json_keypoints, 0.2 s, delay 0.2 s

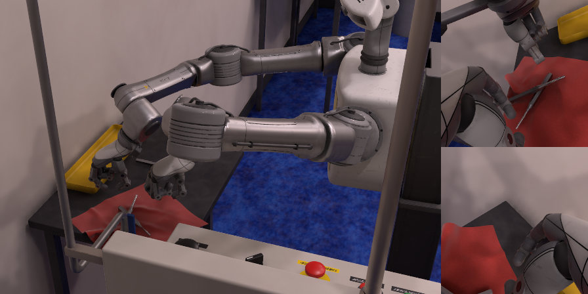R 679 213 72, -7 -1 -100, 98 16 -7, 11, tips 17 31 122, 18 70 124, 7 47 80, -11 43 71. L 515 240 94, 0 -1 -100, -90 -44 0, 11, tips 17 -32 123, 18 -70 124, 7 -47 80, -11 -43 71. Base. Camera 49 1444 1067, 22 -81 -54, -96 -26 1
{"right": {"points": [687.7, 214.6, 191.4, 664.1, 210.9, 72.8, 694.8, 216.0, 70.6], "thumb": [16.5, 31.3, 122.1], "index": [17.7, 70.3, 124.0], "middle": [7.2, 47.1, 79.8], "ring": [-11.1, 43.2, 70.9]}, "left": {"points": [514.2, 241.3, 213.8, 501.0, 233.7, 93.8, 528.4, 247.0, 93.8], "thumb": [16.5, -31.9, 122.8], "index": [17.8, -70.3, 124.0], "middle": [6.7, -46.9, 79.8], "ring": [-10.9, -43.5, 71.3]}, "base": [0.0, 0.0, 0.000]}

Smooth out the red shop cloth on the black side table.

{"right": {"points": [717.9, 254.8, 168.5, 702.5, 249.3, 48.6, 732.0, 259.5, 48.4], "thumb": [16.0, 31.2, 122.1], "index": [17.5, 70.3, 124.0], "middle": [7.1, 47.9, 79.2], "ring": [-11.2, 43.1, 70.3]}, "left": {"points": [513.5, 230.2, 165.8, 500.5, 221.8, 45.8, 527.3, 236.6, 45.8], "thumb": [16.0, -31.8, 122.7], "index": [17.4, -70.3, 123.9], "middle": [6.3, -46.7, 79.2], "ring": [-10.9, -43.3, 70.8]}, "base": [-0.1, 0.0, 0.000]}
